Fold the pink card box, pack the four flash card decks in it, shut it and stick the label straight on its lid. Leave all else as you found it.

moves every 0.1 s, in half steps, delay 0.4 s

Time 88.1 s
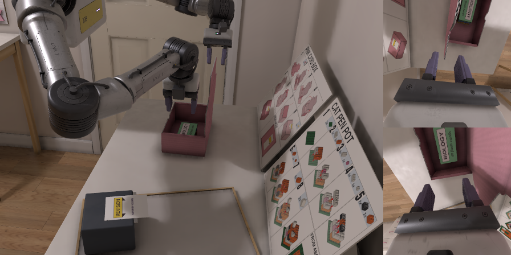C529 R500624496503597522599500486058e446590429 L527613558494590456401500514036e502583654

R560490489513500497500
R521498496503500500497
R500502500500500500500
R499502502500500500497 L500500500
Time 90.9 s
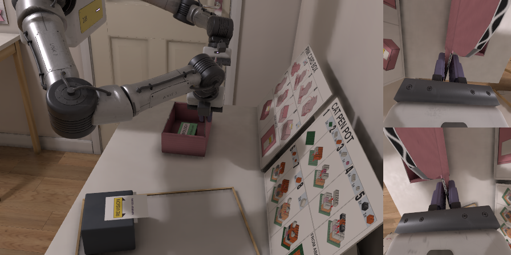C529 R518627490506590544599500486005e445590429 L527626551494590456401500514013e501590647

L500500500500500500497
hold
R500500500500500500505
L500500500500500500505
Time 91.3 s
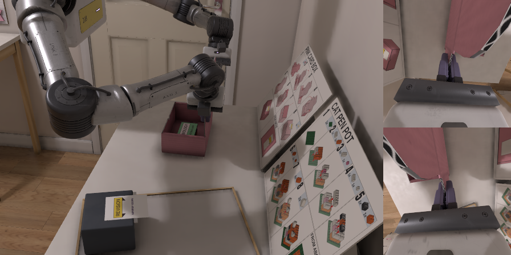C529 R518627490506590544599500486002e445590429 L527627550494590456401500514003e501590647

hold
hold
hold
hold
R494500501500520500500 L494500501500480500500
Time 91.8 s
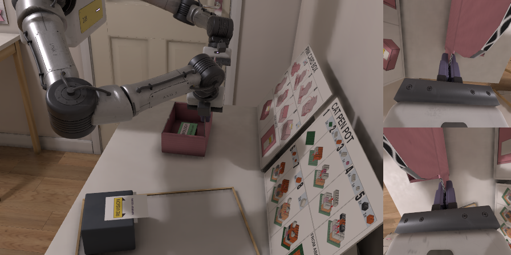C529 R518627490506590544599500486002e445590429 L527627550494590456401500514002e501590647

R490500502500542497500 L490500500500458497500
R486500504501548496500 L486500499498452496500
R485500506501548496500 L486500499498452496500
R488500506501548496500 L487500497498452496500
R488502506501548496500 L487500497498452496500
